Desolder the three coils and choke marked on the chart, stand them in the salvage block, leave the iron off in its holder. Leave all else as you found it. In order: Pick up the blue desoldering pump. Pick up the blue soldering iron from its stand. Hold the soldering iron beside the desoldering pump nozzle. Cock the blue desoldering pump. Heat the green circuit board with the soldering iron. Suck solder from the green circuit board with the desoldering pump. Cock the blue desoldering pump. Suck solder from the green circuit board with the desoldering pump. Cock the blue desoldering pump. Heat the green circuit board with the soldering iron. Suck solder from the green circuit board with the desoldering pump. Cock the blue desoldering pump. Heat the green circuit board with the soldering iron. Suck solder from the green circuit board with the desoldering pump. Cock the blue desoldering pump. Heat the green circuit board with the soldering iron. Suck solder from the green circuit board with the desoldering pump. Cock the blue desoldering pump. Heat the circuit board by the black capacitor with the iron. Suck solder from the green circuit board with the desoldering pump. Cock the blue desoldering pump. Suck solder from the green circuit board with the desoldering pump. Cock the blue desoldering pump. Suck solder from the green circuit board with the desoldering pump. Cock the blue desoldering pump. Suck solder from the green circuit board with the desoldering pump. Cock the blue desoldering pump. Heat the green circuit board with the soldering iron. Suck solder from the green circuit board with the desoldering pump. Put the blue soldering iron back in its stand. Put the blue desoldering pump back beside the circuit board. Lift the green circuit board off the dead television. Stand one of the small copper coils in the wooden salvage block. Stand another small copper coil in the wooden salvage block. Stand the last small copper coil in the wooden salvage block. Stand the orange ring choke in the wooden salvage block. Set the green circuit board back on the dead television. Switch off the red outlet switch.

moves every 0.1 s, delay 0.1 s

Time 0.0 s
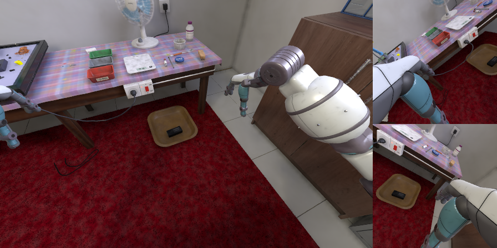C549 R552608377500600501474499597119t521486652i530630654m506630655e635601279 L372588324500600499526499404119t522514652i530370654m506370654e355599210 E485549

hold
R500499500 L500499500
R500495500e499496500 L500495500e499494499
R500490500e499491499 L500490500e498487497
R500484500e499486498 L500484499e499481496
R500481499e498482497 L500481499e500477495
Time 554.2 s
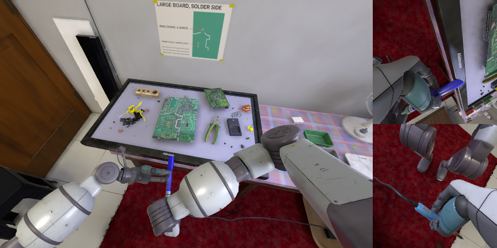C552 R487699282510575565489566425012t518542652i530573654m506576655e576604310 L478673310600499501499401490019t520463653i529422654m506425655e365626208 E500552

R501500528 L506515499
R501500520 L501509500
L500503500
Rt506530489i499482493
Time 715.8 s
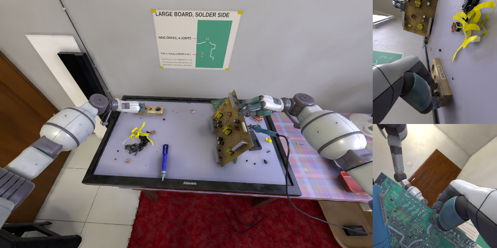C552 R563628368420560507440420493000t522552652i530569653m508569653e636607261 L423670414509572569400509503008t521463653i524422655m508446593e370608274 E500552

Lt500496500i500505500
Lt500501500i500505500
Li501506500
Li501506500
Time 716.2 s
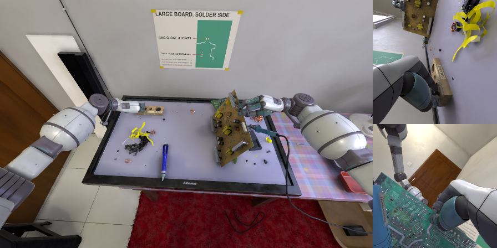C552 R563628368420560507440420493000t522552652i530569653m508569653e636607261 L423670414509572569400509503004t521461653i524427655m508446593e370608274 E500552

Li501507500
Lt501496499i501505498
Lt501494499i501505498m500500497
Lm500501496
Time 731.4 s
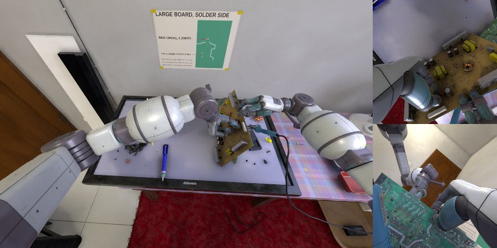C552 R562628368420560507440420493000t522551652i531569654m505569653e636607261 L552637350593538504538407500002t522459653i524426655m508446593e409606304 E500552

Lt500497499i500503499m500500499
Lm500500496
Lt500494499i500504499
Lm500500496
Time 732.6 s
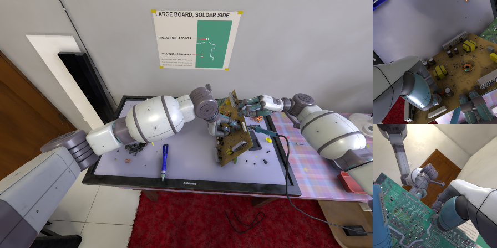C552 R562628368420560507440420493000t522551652i531569654m506569653e636607261 L551637350593538504538407500000t521457653i524428655m508445584e408606304 E500552

L491496499m500499497
L486494499
L480491499
L477490500
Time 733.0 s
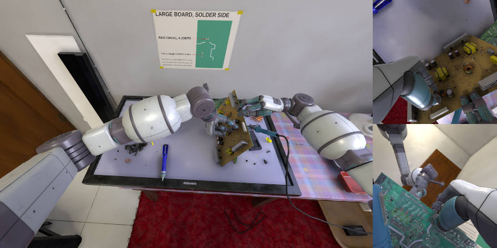C552 R562628368420560507440420493000t522551652i531569654m506569653e636607261 L547635350592538504538407501000t521457653i524428655m509444580e404605303 E500552

L483493500500501500500i501508497m500500499
hold
L500499499
hold
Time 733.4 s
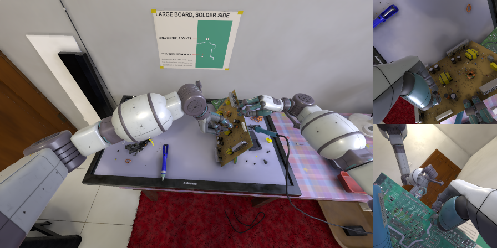C552 R562628368420560507440420493000t522551652i531569654m506569653e636607261 L542633350592538503538407500000t521457653i524428655m509444579e400604302 E500552

hold
L489495499e489494499
L479492500501501500500
L477496506504506500500
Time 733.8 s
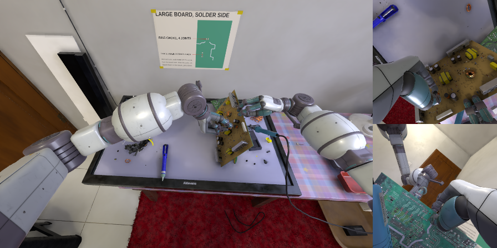C552 R562628368420560507440420493000t522551652i531569654m506569653e636607261 L541632349592538503538407500000t521457653i524428655m509444579e399603302 E500552

L485504512508512501500
L490508517510516501500
L490509517511517501500
L488509516511517501500
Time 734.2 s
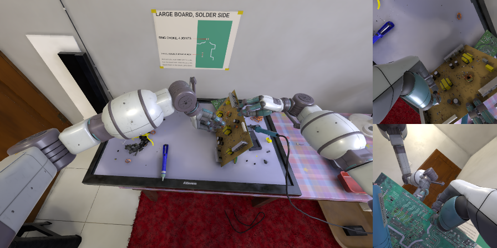C552 R562628368420560507440420493000t522551652i531569654m506569653e636607261 L533633354592539492538409484000t521457653i524428655m509444579e393599301 E500552

L486509517512516501500
L485509517512516501500e492491502
L484509517512516501500e492491501
Ri498483493 L483508517511515501500e492492501
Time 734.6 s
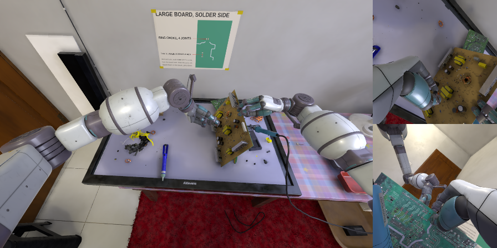C552 R562628368420560507440420493000t522551652i531569654m506569653e636607261 L528637360587543477532414461000t521457653i524428655m509444579e390596302 E500552

L482508517511515501500e493493500
L481509517512515501500
Ri500482492 L480508518513516502500
L479508518512516502500
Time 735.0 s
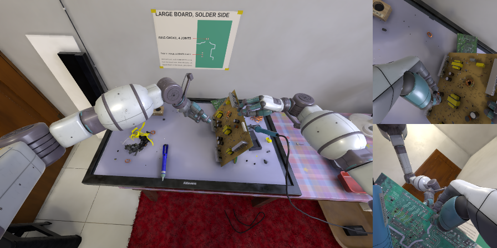C552 R562628368420560507440420493000t521551652i529568654m506569653e636607261 L520641366580549466523422442000t521457653i524428655m509444579e387593302 E500552

L478507518512515502500
L476508518512514502500
Ri498484492 L475508518513515502500
L473507518513515502500
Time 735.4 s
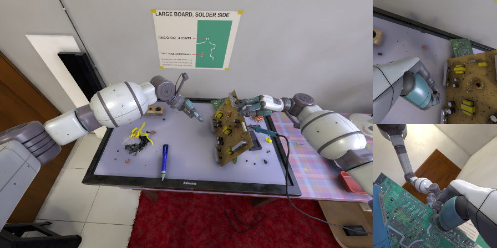C552 R562628368420560507440420493000t522551652i531568654m506569653e636607261 L510645373570558458511433426000t521457653i524428655m509444579e385591301 E500552

L472507519513515503500e492492500
L471507519512514503500e492491500
Ri500482492 L471507519512514503500
L469507519513514504500
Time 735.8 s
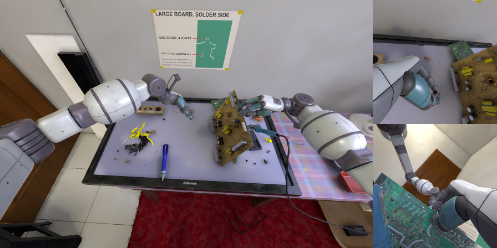C552 R562628368420560507440420493000t521551652i530569653m506569653e636607261 L499648381559568455496447415000t521457653i524428655m509444579e382589301 E500552

L468506519513515504500
Ri498484493 L467506519513515504500
L466506520513514504500
L465505520513514505500e493493499
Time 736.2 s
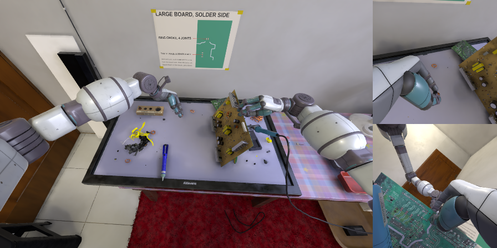C552 R562628368420560507440420493000t522551652i532568653m506569653e636607261 L487651387547577457482460410000t521457653i524428655m509444579e380588300 E500552

L464504520513514505500e493492499
L463504520513513506500e493493498
L462504520513513506500e493495497
L461503520514514506500e492495497
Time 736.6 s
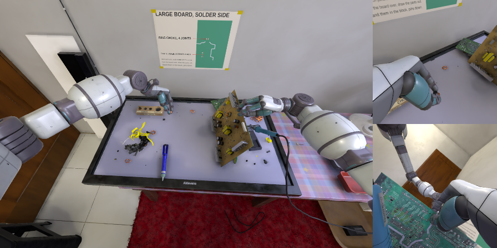C552 R562628368420560507440420493000t522551652i531569654m506569653e636607261 L470654397531588465464476410000t521457653i524428655m509444579e377585300 E500552

L460502520514514507500
L459502520513513507500
L459501520513513507500
L458501520513513508500
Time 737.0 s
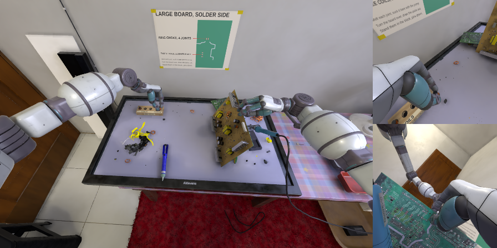C552 R562628368420560507440420493000t522551652i531569654m506569653e636607261 L453655406517596477449489415000t521457653i524428655m509444579e374583298 E500552

L458499519513512508500
L461498517511511508500e493493497
L465500514509509507500e494493499
Ri498483492 L475504510507507506500
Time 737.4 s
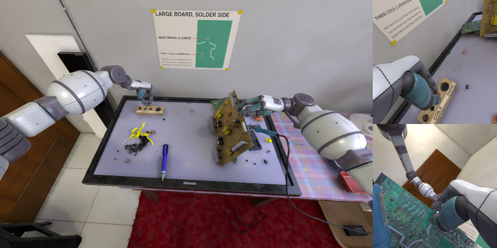C552 R562628368420560507440420493000t522551652i531569654m506569653e636607261 L436655413504600491436496423000t521457653i524428655m509444579e372581297 E500552

L484510506505504504500
L493514503503502502500
L497516502
L499517501
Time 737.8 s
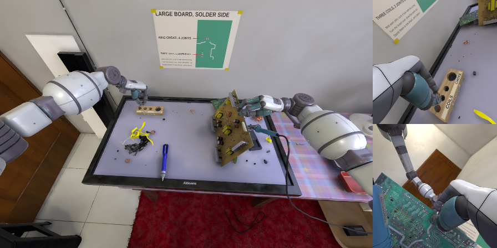C552 R562628367420560507440420493000t521551652i529569653m506569653e636607261 L430658416499600497432497427000t521457653i524428655m509444579e372582297 E500552

L500517500
L499512499
hold
hold
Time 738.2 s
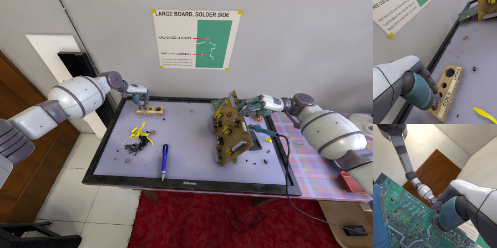C552 R562628367420560507440420493000t521551652i529569653m506569653e636607260 L430665416499600497432497427000t521457653i524428655m509444579e374585297 E500552

hold
hold
L502502502
L502505503
